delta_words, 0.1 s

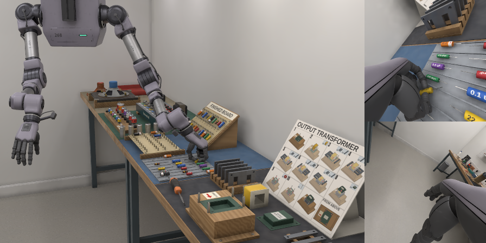R -594 615 1671, -1 100 0, -3 0 -100, 96, tips 15 -12 123, 26 105 124, 5 106 125, -16 106 122, -40 102 103. L 76 708 1872, -3 100 2, -97 -4 24, 0, tips 15 -35 108, 22 -56 109, 5 -44 73, -11 -40 65, -27 -37 59. Base. Camera 1516, 0 27 96, 100 -1 0

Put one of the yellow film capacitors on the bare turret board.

R right 0 L up 2 open 1t501495497i500504497m500500497r500500497l500500498 B500500500
